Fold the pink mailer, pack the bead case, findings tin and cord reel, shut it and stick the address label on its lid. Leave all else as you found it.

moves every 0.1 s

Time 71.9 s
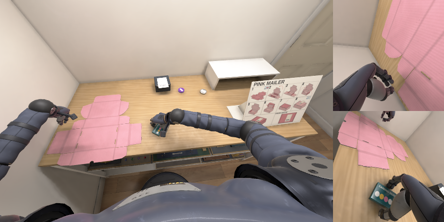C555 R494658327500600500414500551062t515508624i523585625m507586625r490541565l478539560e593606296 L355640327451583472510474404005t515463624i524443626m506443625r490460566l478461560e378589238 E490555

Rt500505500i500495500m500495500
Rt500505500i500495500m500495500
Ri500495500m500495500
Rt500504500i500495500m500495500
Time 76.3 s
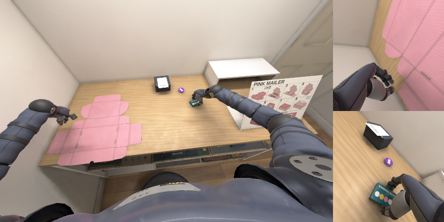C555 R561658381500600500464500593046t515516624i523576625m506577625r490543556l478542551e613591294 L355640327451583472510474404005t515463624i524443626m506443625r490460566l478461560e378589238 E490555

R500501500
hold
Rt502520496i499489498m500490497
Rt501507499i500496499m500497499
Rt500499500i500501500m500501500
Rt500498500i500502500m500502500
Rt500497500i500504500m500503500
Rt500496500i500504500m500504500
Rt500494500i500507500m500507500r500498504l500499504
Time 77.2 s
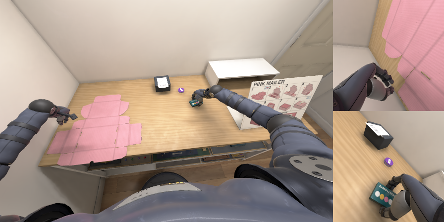C555 R561659381500600500464500593055t515511624i524581625m507581625r490543556l478542551e613591294 L355640327451583472510474404005t515463624i524443626m506443625r490460566l478461560e378589238 E490555

Rt500496500i500505500m500505500r500499504l500499503
Rt500498500r500498507l501498506
Rr500499505l500499502
Rr500500504l500500502
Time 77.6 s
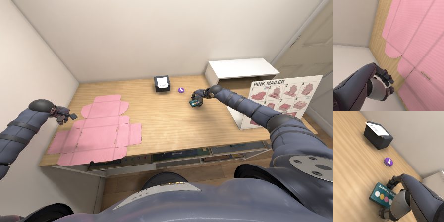C555 R561659381500600500464500593062t515508624i524585625m507585625r490540562l478540556e613591294 L355640327451583472510474404005t515463624i524443626m506443625r490460566l478461560e378589238 E490555

Rr500500502l500500502
R499497499r500500502
R496482496r500500502
R491467492r500500502l500500502
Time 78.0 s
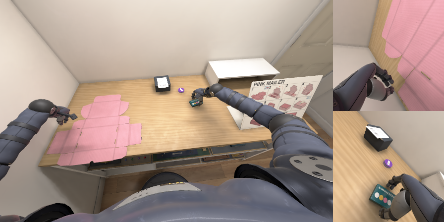C555 R561656380500600500464500593063t515508624i524585625m507585625r490540565l478540558e614590293 L355640327451583472510474404005t515463624i524443626m506443625r490460566l478461560e378589238 E490555

R481465485
R474473480l501500501
R481485485
hold
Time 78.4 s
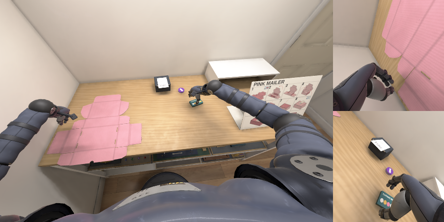C555 R552644374501600500464500593063t515508624i524585625m507585625r490541566l479540559e616588293 L355640327451583472510474404005t515463624i524443626m506443625r490460566l478461560e378589238 E490555

Rl500499501
hold
R497500499500499500500t500505500i500495500m500496500
R479500493502494496500t500513500i500487500m500488500
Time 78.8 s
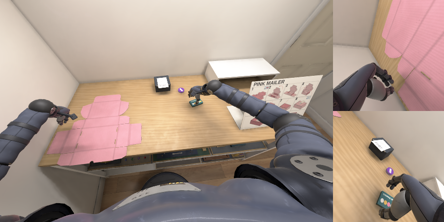C555 R551644374501600500463500593058t515510624i524583625m507584625r490540566l479539560e615588293 L355640327451583472510474404005t515463624i524443626m506443625r490460566l478461560e378589238 E490555

R459500486505490492500m500488500
R450500483506488491500t500511500i500488500m500488500
R449500483505488490500t500510500i500488500m500488500
R450500483505488490500t500509500i500489500m500488500e471509517
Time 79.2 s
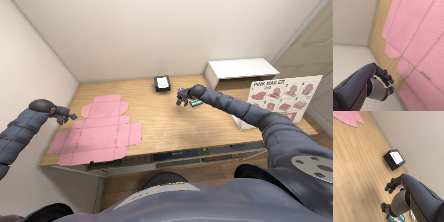C555 R530644367514599509447500585028t515524624i524567625m507568625r490540566l479539560e607593298 L355640327451583472510474404005t515463624i524443626m506443625r490460566l478461560e378589238 E490555

R451500483506487490500t500510500i500488500m500488500
R451501483506487490500t500510500i500495500m500495500
R450501483505488490500t500506500i500495500m500495500
R451501482505488490500t500504500
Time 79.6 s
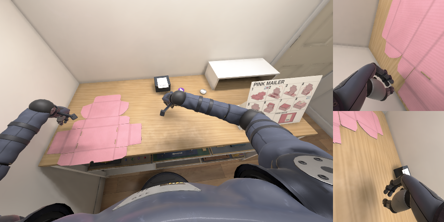C555 R509644360526594521432502573010t515534625i524558626m507559626r490540566l479539560e592597304 L355640327451583472510474404005t515463624i524443626m506443625r490460566l478461560e378589238 E490555

R451500482506488490500t500502499i500498499m500498499
R451500483506487491500t501512496i499493498m499494497r500500498l500501498e459502513
R451501483505487491500t500504499i500498499m500498499r500500499l500500499
R452501483505488490500t501509497i499495499m500495498r500500498l501501498
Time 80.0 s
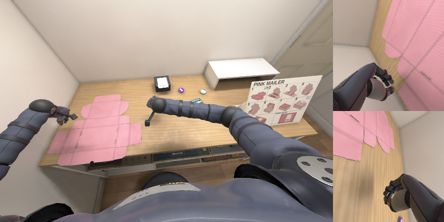C555 R491644354533588533421506561000t515541622i523553624m506554623r490540565l478539559e574599310 L355640327451583472510474404005t515463624i524443626m506443625r490460566l478461560e378589238 E490555

R451501482505488490500t502513495i499494498m500494498r500500497l501500497
R451500483506487491500m499493497
R452501482506488491500t499493503i501504501m500504502r500500502l500500502 L499501500
R453502482505489491500t499492503r500500502l500500502e452494499 L494509500
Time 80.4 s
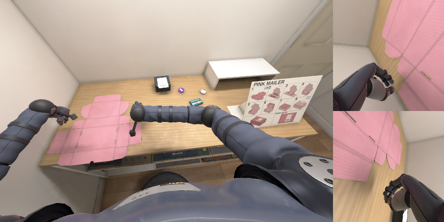C555 R470645347538580547413514547000t516544622i524553624m506552623r490540563l479539557e553599310 L355641327451583472510474404005t515463624i524443626m506443625r490460566l478461560e378589238 E490555

R453505483504490492500i500504501e452493495 L489518499
R454512484503493495500r500500501l500500501e454498488 L486523499
R459517485502496498500 L486521499
R476513490 L492513500
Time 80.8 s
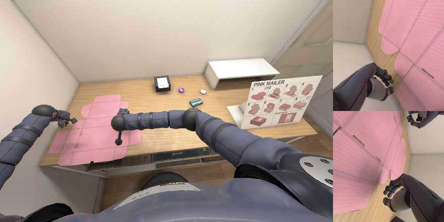C555 R450650340540573555410520538005t515537624i524557625m506556625r490540566l479539559e533598306 L349650327451583472510473404005t515463624i524444626m506443625r490460566l478461560e380591239 E490555

R493505497
L501499500
R501500500
hold
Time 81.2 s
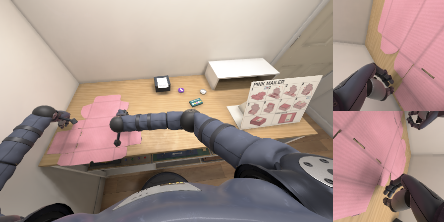C555 R449650339539574555410520538005t515537624i524557625m506556625r490540566l479539559e531598305 L349650327451583472510473404005t515463624i524444626m506443625r490460566l478461560e379592239 E490555

hold
hold
R500500500 L500499500
hold
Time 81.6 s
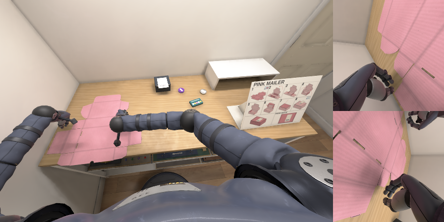C555 R449650339539574555410520538005t515537624i524557625m506556625r490540566l479539559e531598305 L349650327451583472510474404005t515463624i524444626m506443625r490460566l478461560e380592239 E490555

hold
hold
R500509500 L500509500
R501518500 L501518501
R501522501 L502523501
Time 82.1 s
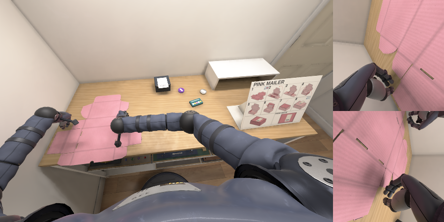C555 R449654339539574555410520538005t515537624i524557625m506556625r490540566l479539559e531599304 L349654327451583472510473404005t515463624i524444626m506443625r490460566l478461560e380593240 E490555

R501520501 L501520500
R501513500 L500512499
L500507498
Li501496501
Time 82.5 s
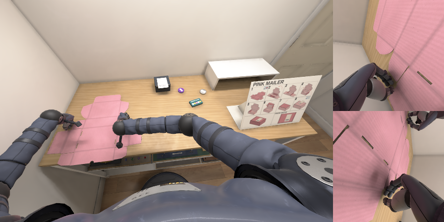C555 R448658340539574555409519538003t515537624i522554624m506556625r490540566l479539559e529601302 L348658328451583473510475404003t515463624i523447625m506443625r490460566l478461560e381595241 E490555

Ri502504502 Li501495501
R502506500 Li502494501
Ri503506502 Li502493502
R503506499i503506502 Li502492502
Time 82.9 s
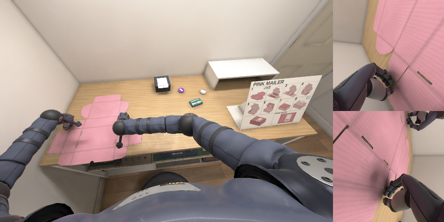C555 R448658340539574556409519538003t515537624i523554624m506556625r490540566l479539559e529601302 L348658328451583473510475404004t515463624i523446624m506443625r490460566l478461560e382595241 E490555

R507504495i503507502 L504504496i502492503
R511502491 L509503495
R515502492i502507502 L514503495i502492503
R518503495i502506502 L517504496
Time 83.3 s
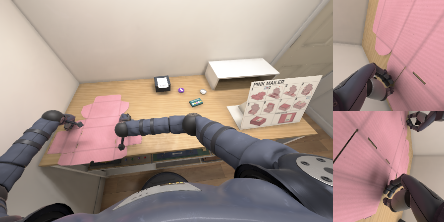C555 R452657337538574556409519538005t515537624i524558626m506556625r490540566l479539559e534602303 L352658327451583473510474404005t515463624i523444625m506443625r490460566l478461560e381595239 E490555

R525504497e523502508 L524504496i502492502
R532504498 L532504496e501503497
R539505498i501502501 L537504495
R543505497i500501501 L541504495
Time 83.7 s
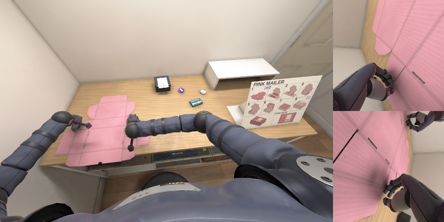C555 R463657336538574556409518538006t515537624i525560626m506556625r490540566l479539559e546603306 L363658325451583473510475404005t515463624i523443625m506443625r490460566l478461560e382596237 E490555

R544505495i500500501 L543504495i503493502
R544505495 L543504495
R543504496i501500500 L542504495
R543504496e539497501 L542505494
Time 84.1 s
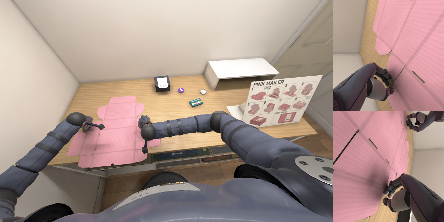C555 R480657334538574556409518538005t515537624i524558627m506556625r490540566l479539559e563604307 L380658323450583473510475404005t515463624i524443625m506443625r490460566l478461560e385600237 E490555

R543504496i500500499e539495500 L543505494
R543504496499501499500 L543504494
R543503496 L543504494i502493503
R543502495 L543504494
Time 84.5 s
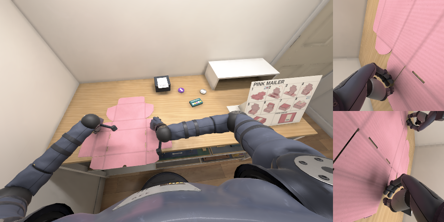C555 R500658331538574555410519538005t515537624i524557625m506556625r490540566l479539559e580602306 L400657321451583473510475404005t515463624i524443626m506443625r490460566l478461560e390606239 E490555

R542502495 L543504494
R542502495e537489491 L543504494i502493502
R542502495e537486491 L543505494
R542502496 L542504494
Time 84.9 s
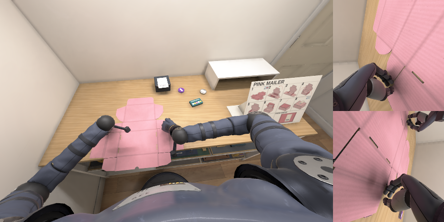C555 R517658329539574555410519538005t515537624i523557625m506556625r490540566l479539559e596598302 L417657319451583473510475404005t515463624i523444626m506443625r490460566l478461560e397611242 E490555

R542502496 L542504494i502492501e519512511
R542502495499501499500 L543504495
R542502495 L543504495499501500500
R542502495 L542503494
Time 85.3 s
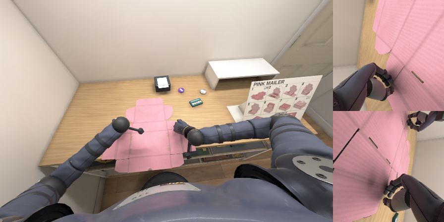C555 R534658327539574554410519539005t515537624i523557625m506556625r490540566l479539559e612591295 L434658317450582473510475404005t515463624i523443625m506443625r490460566l478461560e406617247 E490555

R539502496i501502501 L539503494
R535502496 L535503495
R528502497 L527503496
R520502498e513487491 L519503497
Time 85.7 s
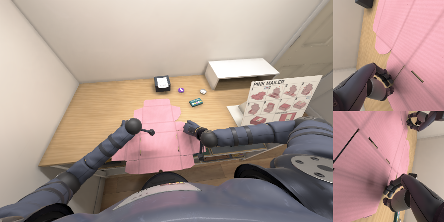C555 R547657326539574554410519539005t515537624i524557626m506556625r490540566l479539559e623584287 L447657316450582473510474404005t515463624i524443625m506443625r490460566l478461560e415621251 E490555

R512502499e506492497 L511503498
Li503493502
Ri501501500
Li503494502
R502499501t500496500i501506500m500505500 L502501499499500499500
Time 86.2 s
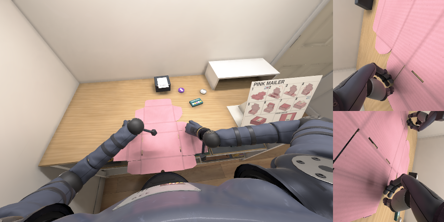C555 R549657325539574554410519539005t515537624i524557625m506556625r490540566l479539559e625582286 L449657316450582473510474404005t515463624i524443625m506443625r490460566l478461560e417621251 E490555

R500484507498501502500t500487500i501515500m500513500 L504487500502500496500i502494502
R496469516497502505500t500481500i501522499m500519500 L506473501505499492500
R492471524494503508500i499516499 L506473501508497489500i499501500
R489481529492504512500i499507500 L508483499511496487500i498505498e493500488
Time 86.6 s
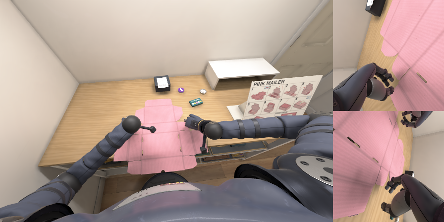C555 R547648331536579549410515540039t515520624i525576625m506573625r490540566l479539559e626576287 L451649316460589478509480402008t515463624i526437627m506443625r490460566l478461560e415621250 E490555

R488487533491504514500i499500501 L510491498512496486500i498506498
R489489534491504514500 L510493498512496485500
R489490534491504514500 L510494497512497485500
R489490533490504514500 L510494497512497485500
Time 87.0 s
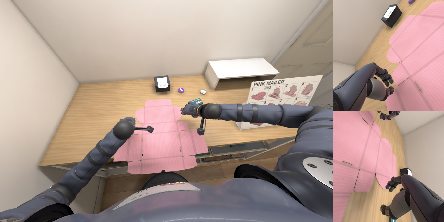C555 R542644345521591536411503545044t515517624i524577626m506576625r490540566l479539559e624572291 L456646316481598494512496401005t515463624i524443625m506443625r490460566l478461560e413623241 E490555

R488490533490504514500 L510495497512496485500
R488491533491504514500e490491516 L510495498512496485500
R489491533491504514500 L510495498512496486500
R490491533491505514500 L510496497512496486500
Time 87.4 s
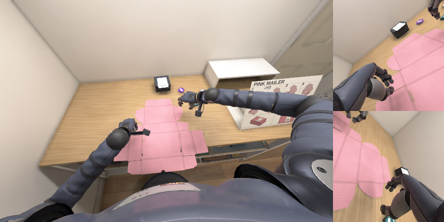C555 R536640359503598521414491550044t515517624i524577626m506576625r490540566l479539559e620568298 L462643315503599511519510402005t515463624i524443625m506443625r490460566l478461560e412624230 E490555

R490491532491505514500 L510496497512496485500
R490492530491504513500 L510496497512496485500
R493494519495502509500 L510496498512496485500
R497497507 L510496498512497485500
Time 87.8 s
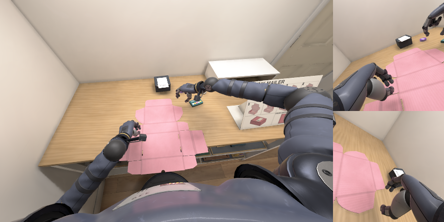C555 R532637370487599510419484556044t515517624i524577626m506576625r490540566l479539559e615567304 L466642315521594527527521406005t515463624i524443625m506443625r490460566l478461560e412624218 E490555

L511496497512497486500e506498471
L511496496512496486500e510499471
L511497497513496485500
L511498498513496485500
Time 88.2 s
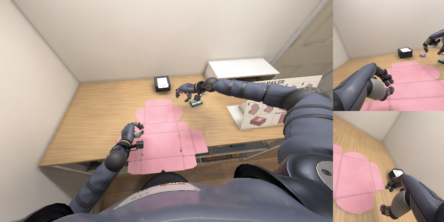C555 R531637370486598510419482556044t515517624i524577626m506576625r490540566l479539559e615568304 L472639315540579546538532413005t515463624i524443625m506443625r490460566l478461560e417624205 E490555

L511498498512496485500
L510497498511496486500
L506498498507498491500
hold
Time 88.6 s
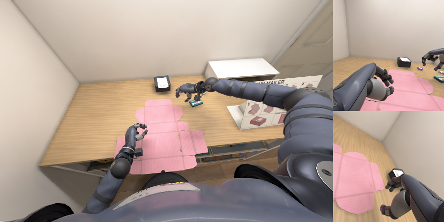C555 R531637370486598510419482556044t515517624i524577626m506576625r490540566l479539559e615568304 L476638314551563559549536420005t515463624i524443625m506443625r490460566l478461560e428625194 E490555

hold
hold
hold
hold
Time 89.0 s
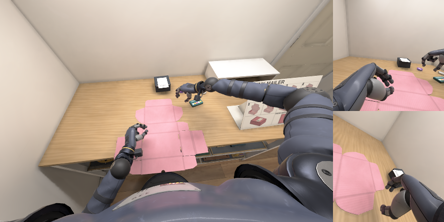C555 R531637370486598510419482556044t515517624i524577626m506576625r490540566l479539559e615568303 L477638314551562559549536420005t515463624i524443625m506443625r490460566l478461560e428625194 E490555

R501500500 L501500500
R501500500
R501500500
hold
L501499500
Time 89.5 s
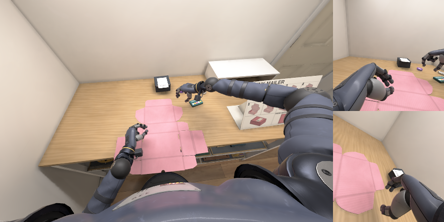C555 R532637370486598510419482556044t515517624i524577626m506576625r490540566l479539559e615568303 L477638314551562559549536420005t515463624i524443625m506443625r490460566l478461560e428625194 E490555

hold
L500500500 B496500499
B486500497
B472500493
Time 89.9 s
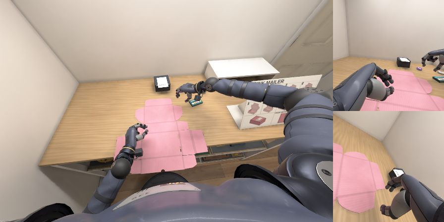C555 R532637370486598510419483556044t515517624i524577626m506576625r490540566l479539559e616568301 L477638314551562559549536420005t515463624i524443625m506443625r490460566l478461560e429625192 E490555

B458500489
B448501486
B442501485
B442501486
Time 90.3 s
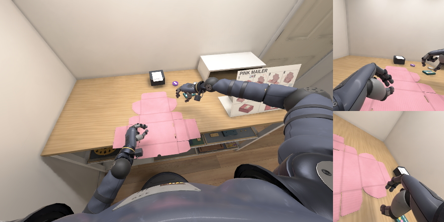C555 R532637370486598510419482556044t515517624i524577626m506576625r490540566l479539559e615568304 L477638314551562559549536420005t515463624i524443625m506443625r490460566l478461560e428625195 E490555

B446501488
B455501489
B467500493
B482500497
